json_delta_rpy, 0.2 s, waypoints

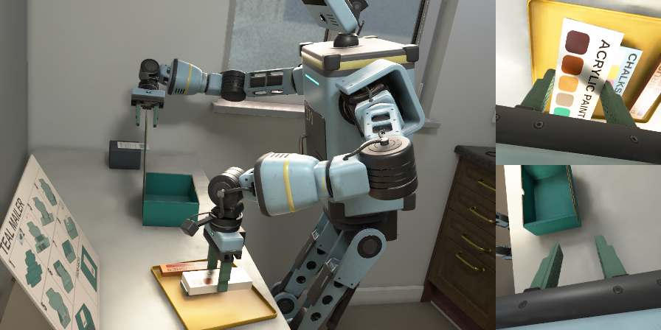R 597 -263 210, -7 69 -72, 99 10 1, 45. L 373 471 75, 1 -1 -100, 29 -96 1, 60. Base. Camera 479 1392 636, -14 -94 -31, -99 10 13

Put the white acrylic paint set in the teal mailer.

{"right": {"position": {"x": 1.2, "y": -1.4, "z": -0.9}, "rotation": {"roll": -0.1, "pitch": 0.2, "yaw": -0.4}}, "left": {"position": {"x": 7.3, "y": -48.8, "z": 5.9}, "rotation": {"roll": 0.1, "pitch": 0.0, "yaw": -9.4}, "grip": 0.52}, "base": {"forward": 0.4, "left": 0.3, "turn_left": 0.0}}
